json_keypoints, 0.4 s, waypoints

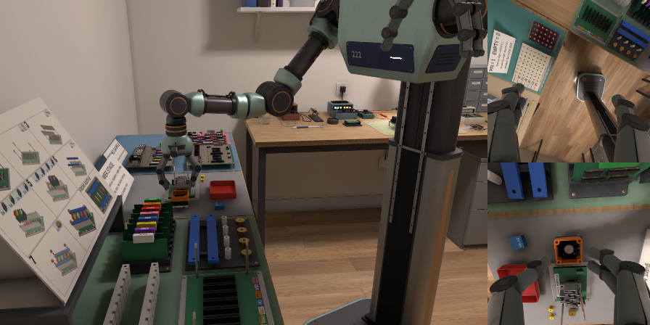R 592 -274 82, 0 0 -100, 92 -39 0, 56, tips 0 -37 146, 12 36 147, -12 36 147. L 411 363 495, 0 0 -100, 0 -100 0, 126, tips 0 75 145, 12 -74 147, -12 -74 147. Base. Camera 948 782 526, -45 -83 -33, -88 48 0
{"right": {"points": [591.7, -274.0, 201.9, 557.1, -258.9, 81.9, 626.9, -288.2, 82.0], "thumb": [0.0, -36.9, 145.6], "index": [11.5, 35.7, 147.2], "middle": [-11.5, 36.2, 146.8]}, "left": {"points": [411.1, 362.8, 615.2, 410.8, 289.6, 495.3, 410.8, 435.7, 495.2], "thumb": [0.0, 75.1, 145.4], "index": [11.5, -74.1, 146.5], "middle": [-11.5, -74.1, 146.5]}, "base": [0.0, 0.0, 0.000]}

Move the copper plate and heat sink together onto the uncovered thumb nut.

{"right": {"points": [566.4, -334.2, 247.9, 529.7, -318.1, 127.9, 603.6, -349.2, 127.9], "thumb": [0.0, -39.2, 145.5], "index": [11.5, 38.1, 147.2], "middle": [-11.5, 37.4, 146.8]}, "left": {"points": [410.9, 363.0, 615.2, 410.8, 289.9, 495.2, 410.7, 436.0, 495.1]}, "base": [0.0, -0.1, 0.000]}
